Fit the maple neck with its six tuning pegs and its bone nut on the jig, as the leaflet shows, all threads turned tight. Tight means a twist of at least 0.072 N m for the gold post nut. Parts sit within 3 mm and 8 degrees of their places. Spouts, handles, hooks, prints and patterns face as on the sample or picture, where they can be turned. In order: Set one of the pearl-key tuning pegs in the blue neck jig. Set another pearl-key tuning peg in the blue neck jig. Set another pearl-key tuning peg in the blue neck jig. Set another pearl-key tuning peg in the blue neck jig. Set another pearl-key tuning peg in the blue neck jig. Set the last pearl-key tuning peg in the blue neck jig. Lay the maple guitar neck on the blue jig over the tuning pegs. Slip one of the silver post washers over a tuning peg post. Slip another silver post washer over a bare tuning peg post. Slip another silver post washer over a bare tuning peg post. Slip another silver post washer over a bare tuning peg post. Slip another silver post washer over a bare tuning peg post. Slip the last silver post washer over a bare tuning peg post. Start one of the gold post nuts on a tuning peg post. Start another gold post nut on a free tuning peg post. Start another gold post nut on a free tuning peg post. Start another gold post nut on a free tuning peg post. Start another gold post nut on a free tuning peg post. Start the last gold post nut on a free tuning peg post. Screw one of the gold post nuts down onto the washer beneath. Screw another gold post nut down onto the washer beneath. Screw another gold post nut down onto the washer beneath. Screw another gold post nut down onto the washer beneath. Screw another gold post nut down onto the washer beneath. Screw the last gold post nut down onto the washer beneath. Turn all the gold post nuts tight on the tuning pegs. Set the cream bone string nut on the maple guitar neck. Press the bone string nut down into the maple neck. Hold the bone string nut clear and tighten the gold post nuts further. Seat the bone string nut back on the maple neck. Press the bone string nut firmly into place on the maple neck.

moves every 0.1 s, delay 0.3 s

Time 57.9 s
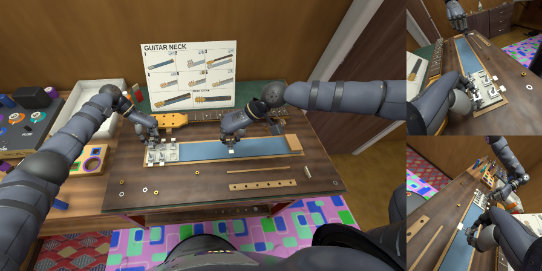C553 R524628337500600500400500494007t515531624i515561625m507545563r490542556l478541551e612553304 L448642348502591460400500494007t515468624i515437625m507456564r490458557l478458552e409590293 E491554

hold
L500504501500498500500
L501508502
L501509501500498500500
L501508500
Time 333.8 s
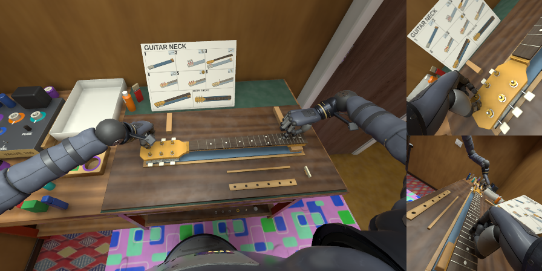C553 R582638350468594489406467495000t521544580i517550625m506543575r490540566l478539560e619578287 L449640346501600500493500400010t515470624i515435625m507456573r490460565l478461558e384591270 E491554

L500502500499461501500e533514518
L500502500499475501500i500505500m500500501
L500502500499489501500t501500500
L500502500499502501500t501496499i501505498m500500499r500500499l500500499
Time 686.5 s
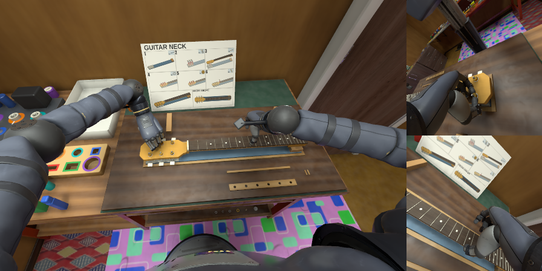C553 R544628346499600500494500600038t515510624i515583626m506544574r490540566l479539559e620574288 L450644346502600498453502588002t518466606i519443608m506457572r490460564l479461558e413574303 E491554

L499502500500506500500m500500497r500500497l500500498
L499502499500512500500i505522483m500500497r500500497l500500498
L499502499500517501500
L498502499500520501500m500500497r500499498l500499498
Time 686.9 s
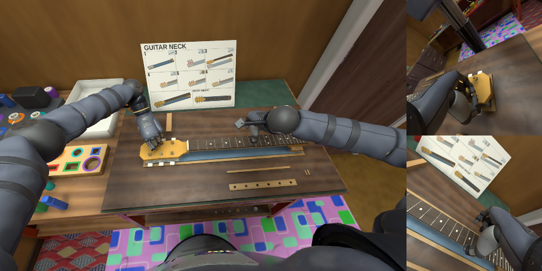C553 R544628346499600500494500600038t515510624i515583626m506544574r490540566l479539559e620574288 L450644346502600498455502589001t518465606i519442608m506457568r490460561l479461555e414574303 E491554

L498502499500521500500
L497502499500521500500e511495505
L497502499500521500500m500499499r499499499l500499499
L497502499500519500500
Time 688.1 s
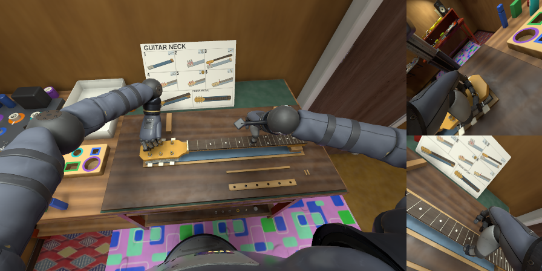C553 R544628346499600500494500600038t515510624i515583626m506544574r490540566l479539559e619574288 L450644346500600498513502599002t521465606i518442609m506455562r490457556l478458550e423571307 E491554

Lt498479485
hold
hold
hold
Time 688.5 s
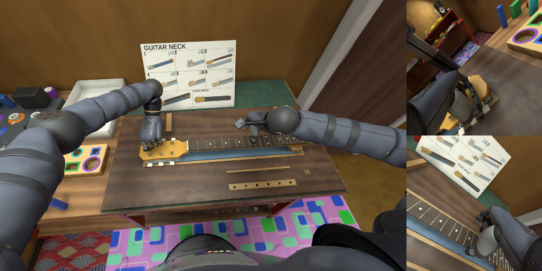C553 R544628346499600500494500600038t515510624i515583626m506544574r490540566l479539559e619574288 L449644346500600498513502599002t521465606i518442609m506455562r490457556l478458550e423571307 E491554

hold
hold
hold
hold
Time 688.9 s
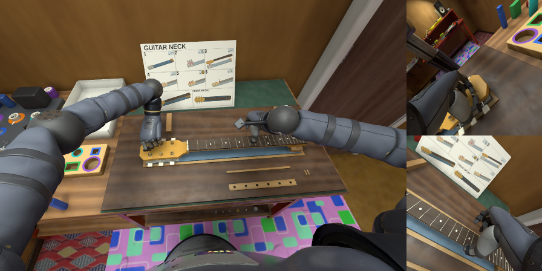C553 R544628346499600500494500600038t515510624i515583626m506544574r490540566l479539559e619574288 L449644346500600498513502599002t521465606i518442609m506455562r490457556l478458550e423571307 E491554

hold
hold
hold
hold
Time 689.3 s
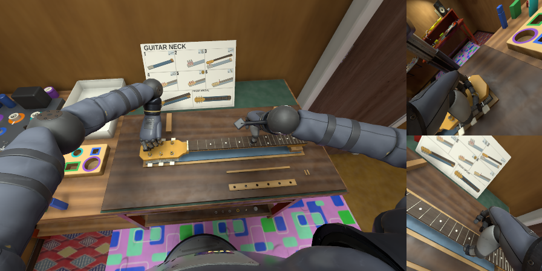C553 R544628346499600500494500600038t515510624i515583626m506544574r490540566l479539559e619574288 L449644346500600498513502599002t521465606i518442609m506455562r490457556l478458550e423571307 E491554

hold
hold
L497502500500499500500t498487493i503514491
L497502500500498500500t500499499i501502499
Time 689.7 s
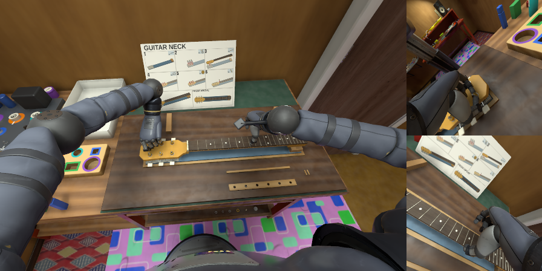C553 R544628346499600500494500600038t515510624i515583626m506544574r490540566l479539559e619574288 L449644346500600498513502599002t521465606i518442609m506455562r490457556l478458550e423571307 E491554

L498502500500497499500t500502500i500499500
L499501500500496500500t500503500i499497500
L501496500500496500500t500504500i499496500
L504492500500494500500t499505500i499494499m500501502r500501502l500501501
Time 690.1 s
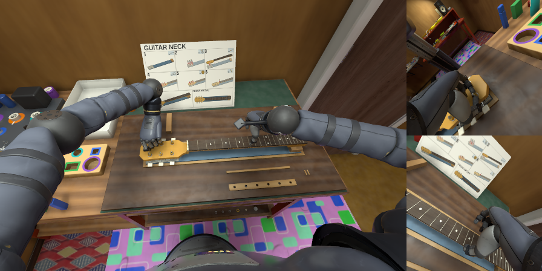C553 R544628346499600500494500600038t515510624i515583626m506544574r490540566l479539559e619574288 L449644346500600498511502599003t521466606i519442609m506455562r490457556l478458550e423572307 E491554

L511493501500485499500t498502500m500501507r500500504l500501503
L519498502500475499500i500498499m500502507r500501503l501502506e500501500
L522501503500469500500t498499500m500501507r500502506l500500504e498503499
R500501500 L520503502500470500500m500500505r500501504l500500502e493506497
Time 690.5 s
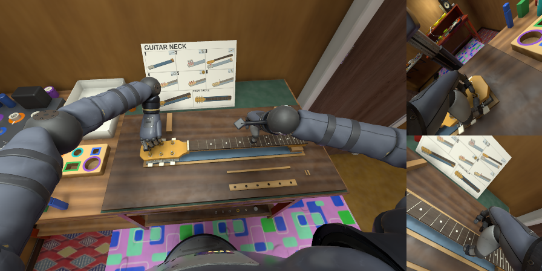C553 R544628346499600500494500600038t515510624i515583626m506544574r490540566l479539559e620574288 L452642346500600498498502600011t520471606i517436608m506456565r490458558l478459552e422571306 E491554

L513507501500480500500r500499503l500500502e495506497
L505509500500491500500t499496500i500504500m500500503r500500503l501501504
L502507500t499495500i500505500r500501503
L501505500t500496500i501505500m500500501
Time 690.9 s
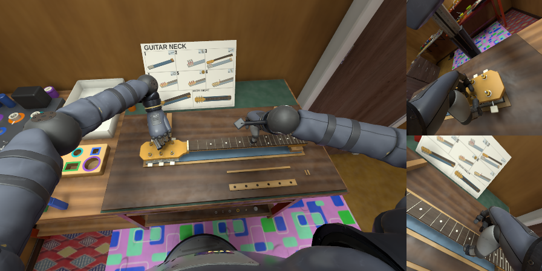C553 R544628346499600500494500600038t515510624i515583626m506544574r490540566l479539559e620574287 L460643347501600498460502591009t518470606i518435608m506457573r490459563l478460556e421573305 E491554

Lt500501500i501505500
Lt500503500i500505500
Lt500502500i500501500
L499501500t501492496i501507495m500500498r500500499l500500499
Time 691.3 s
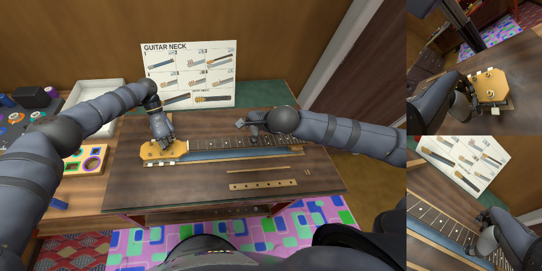C553 R544628346499600500494500600038t515510624i515583626m506544574r490540566l479539559e620574287 L460644347501600498458502591003t517466606i518440608m507457574r490460566l479461560e422574305 E491554

Lt502483491i503514490m500500497r500500497l500500497
L499501500500501500500t503478487i505519486m500500497l501500497
L499501500500504500500m500500497r500500497
L499501500500509500500t503478487i505521485m500500497r500500497l501499498
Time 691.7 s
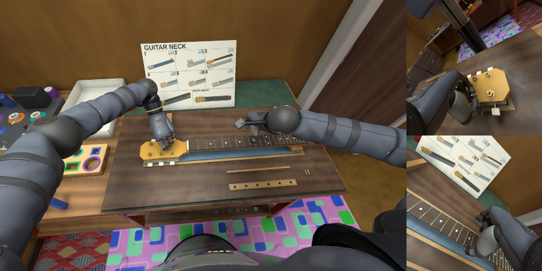C553 R544628346499600500494500600038t515510624i515583626m506544574r490540566l479539559e620574288 L460645347501600498458502591002t518467606i518443607m507457573r490460565l479461559e422574305 E491554

L499501499500514500500m500500497l500500498
L499501499500518500500m500500497r500500497l500500498
L498502499500520500500i505522484m500500497r500500497l500500498
L498502499500521500500
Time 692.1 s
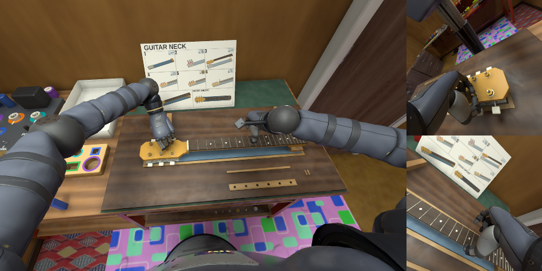C553 R544628346499600500494500600038t515510624i515583626m506544574r490540566l479539559e620574288 L460644347501600498470502595001t519465606i518442608m507457569r490460561l479460555e425574306 E491554

L497502499500521500500t500479486m500500497r500499498l500499498
L496502499500520500500
L496502500500517500500
L496502500500512500500m500499499r499499499l500499499
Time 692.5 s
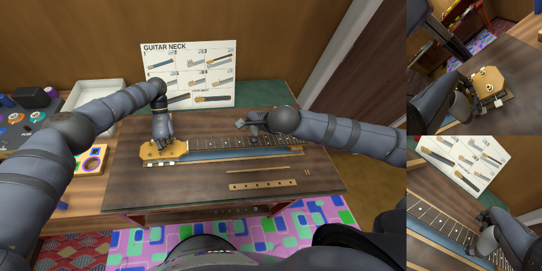C553 R544628346499600500494500600038t515510624i515583626m506544574r490540566l479539559e619574288 L460644347501600498495502600001t521466606i518443608m507457566r490460559l479460553e430573308 E491554

L496502500500507500500
hold
Lt498478485m500499499r500499499
hold
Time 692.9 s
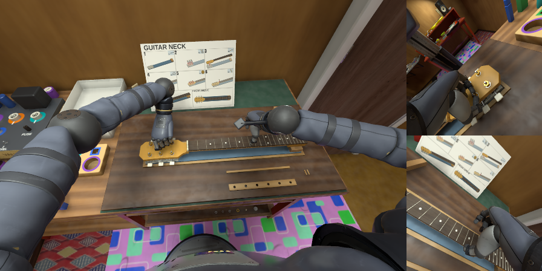C553 R544628347499600500494500600038t515510624i515583626m506544574r490540566l479539559e619574288 L460644347500600498517502599002t521466607i518443609m507456563r490459557l478459552e432572308 E491554

hold
hold
hold
hold
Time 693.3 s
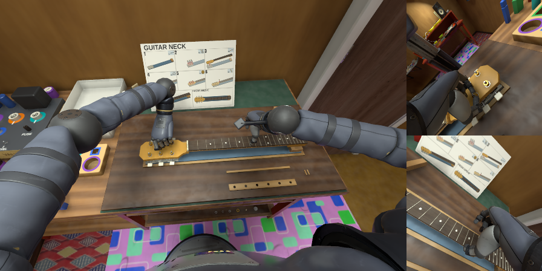C553 R544628346499600500494500600038t515510624i515583626m506544574r490540566l479539559e619574288 L460644347500600498517502598002t521466607i518443609m507455563r490458556l478458551e432572308 E491554

hold
hold
hold
hold
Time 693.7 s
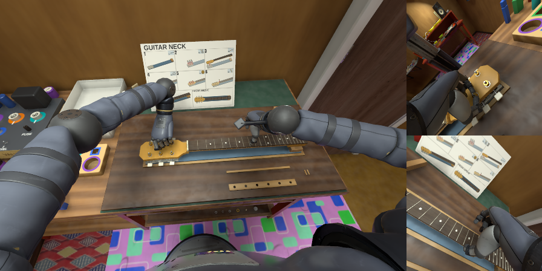C553 R544628346499600500494500600038t515510624i515583626m506544574r490540566l479539559e619574288 L460644347500600498517502598002t521466607i518443609m507455563r490458556l478458551e432572308 E491554

hold
Lt497479485i505522482r500499499
hold
hold
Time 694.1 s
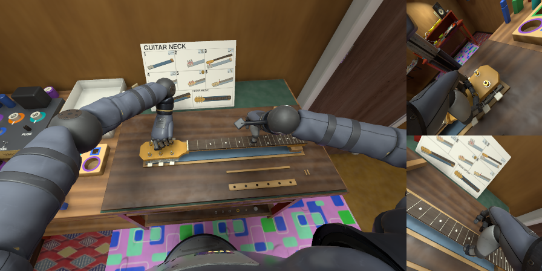C553 R544628346499600500494500600038t515510624i515583626m506544574r490540566l479539559e619574288 L460644347500600498517502598002t521466607i518443609m507455563r490458556l478458551e432572308 E491554

hold
L497502500500499500500t498486492i503515490
L497502500500497500500t500498499i501503499e499497501
L498502500500497500500t500501500i500499500
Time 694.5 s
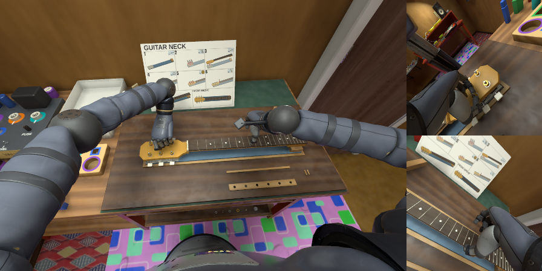C553 R544628346499600500494500600038t515510624i515583626m506544574r490540566l479539559e619574288 L460644347500600498517502598002t521466607i518443609m507455563r490457556l478458551e432572308 E491554

L498501500500497500500t500503500i499497500
L500497500500496500500t500504500i499496499
L502493500500494500500t500506501i499494500m500501502r500501501l500501501
L507493501500483500500t498502500i499495500m500501505r500501502l500501504
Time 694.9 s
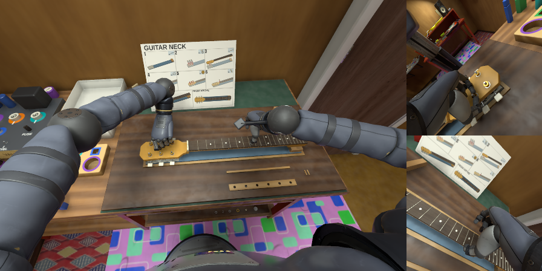C553 R544628346499600500494500600038t515510624i515583626m506544574r490540566l479539559e620574288 L460644347500600498514502599004t521467607i518441609m507455563r490457556l478458551e432572308 E491554

L512497502500471500500i500498500m500500506r500502506l500501503
L517500502500460500500t497499499i500500499m500500506r500501504l501501506
R500501500 L518501502500454500500m500500506l501501504e473505493
L516501502500457500500m500501505r500502503l501501504e469503491
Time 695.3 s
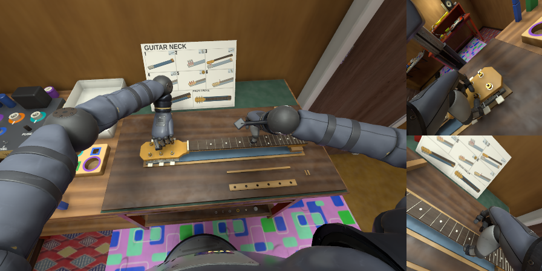C553 R544628346499600500494500600038t515510624i515583626m506544574r490540566l479539559e620574288 L463642347500600498488502599011t519471607i517435609m507456567r490459559l478460554e430572308 E491554

L512503501500464499500r500502503
L508506501501477499500r500501503
L504509500501490500500t500496500i501504500r500499503
L502508500t500495500i501505500
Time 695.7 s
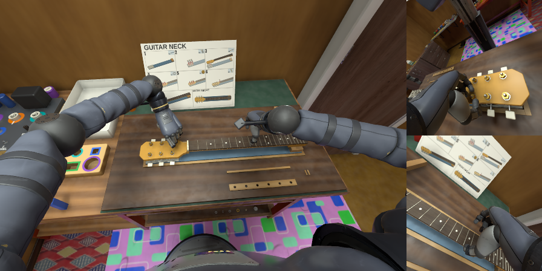C553 R544628346499600500494500600038t515510624i515583626m506544574r490540566l479539559e620574287 L469642348501600498438502578010t518471606i518436608m507456573r490460563l479461559e419574304 E491554

Li501505500
R499501500 L500503500t500499500i500505500
L500502500t500503500i500505500
Lt500502500i500501500
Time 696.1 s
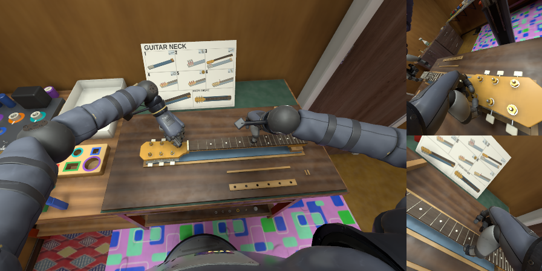C553 R544628346499600500494500600038t515510624i515583626m506544574r490540566l479539559e620574287 L470644348501600499427502568004t518467606i518440608m507457574r490460566l479461559e417576303 E491554

Lt501492496i502507495m500500499r500500499l500500499
Lt502483491i503515490m500500497r500500497l500500497
L499501500500501499500t503478487i504519486
L499501500500504499500m500500497r500500497l501499497
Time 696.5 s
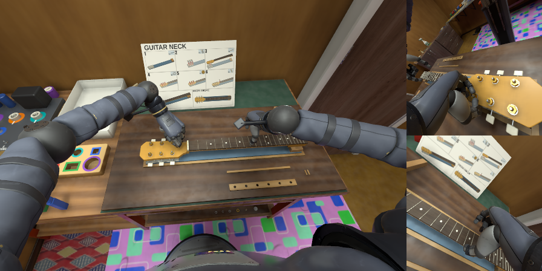C553 R544628347499600500494500600038t515510624i515583626m506544574r490540566l479539559e620574288 L471644348501600499427502568004t518469606i518443608m507457574r490460566l479461559e417576304 E491554

L499501499500508500500t502478487i504522485m500500497r500500497l501499498
L500501499500514501500m500500497r500500497l501499498
L500502499500518500500t503478486i505522484m500500497r500500497l500500498
L499502499500520500500
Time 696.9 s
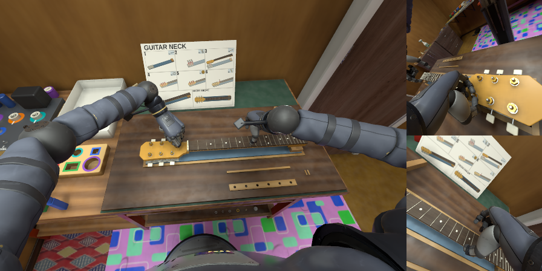C553 R544628346499600500494500600038t515510624i515583626m506544574r490540566l479539559e620574288 L471644348502600499430503571001t518466606i519443608m507457570r490460562l479460556e419576304 E491554

L499502499500521500500t501478485m500500497r500499497l500500498
L498502499500521500500
L497502499500520500500
L497502499500516501500m500499498r499499498l500499499
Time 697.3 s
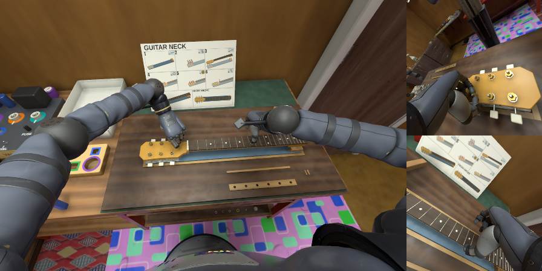C553 R544628346499600500494500600038t515510624i515583626m506544574r490540566l479539559e619574288 L471644348502600498454502589002t521466607i518443609m507456566r491460559l479460553e428575306 E491554

L497503499500512501500
hold
Li505522482m500499499r500498499l500499499
L496502499500501500500
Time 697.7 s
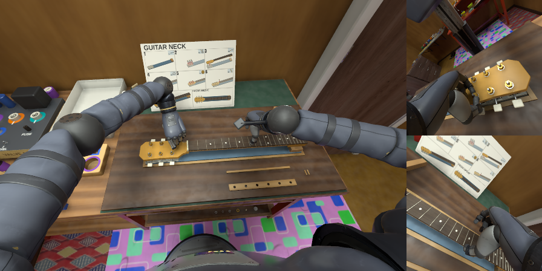C553 R544628346499600500494500600038t515510624i515583626m506544574r490540566l479539559e619574288 L471644348501600498474502597002t521466607i518443609m507456564r490459557l479459552e434574308 E491554

hold
hold
L497502500500499500500t499482490i504518488
L497502500500498500500t499494497i501507497
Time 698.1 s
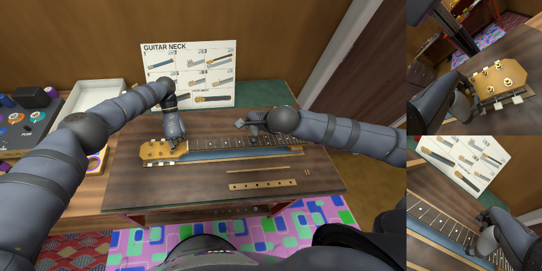C553 R544628346499600500494500600038t515510624i515583626m506544574r490540566l479539559e619574287 L471644347501600498477502597003t522466607i518443609m507455563r490457556l478458551e435574308 E491554

L498502500500497500500t500501500i500499500e498497501
L498501500500496500500t500502500i500498500
L499495500500496500500t501504501i500496500
L500490499500494500500t500505500i499496500
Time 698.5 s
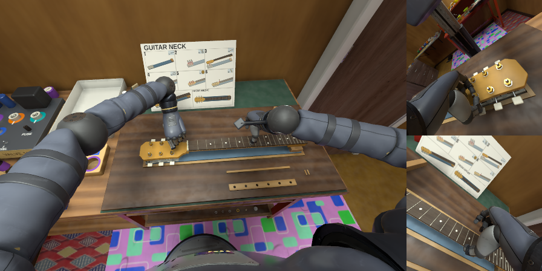C553 R544628347499600500494500600038t515510624i515583626m506544574r490540566l479539559e619574288 L471644348501600498475502597003t521467607i518442609m507455563r490457556l478458551e435574308 E491554

L501491497500484500500t498503499i499495499m500501505r500502504l500502504
R501501499 L500495495500471500500t497500499m500502507l500501503
L500499494500459499500t497499500m500502507r500502507l501502506e449504484
L499501492500451499500t498499500i500500499m499500506r500500504l500500503e441504477
